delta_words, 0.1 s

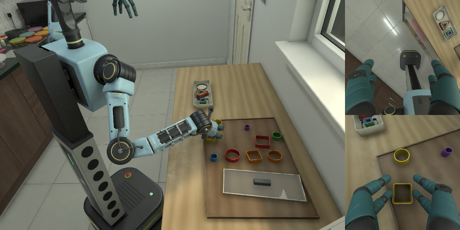R 106 727 808, 27 77 58, 91 0 -43, 43, tips 19 -30 131, 19 29 131, -19 29 130, -19 -29 130. L -282 298 1313, 0 100 0, 73 0 -68, 112, tips 19 66 131, 19 -66 131, -19 -66 131, -19 66 131. Base. Camera 775, -6 60 79, 99 10 0

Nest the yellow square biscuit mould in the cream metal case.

R down 6 tipaway 0 close 18t500505499i500493498m500493498r500507498 L right 0 tipaway 0 B500500500
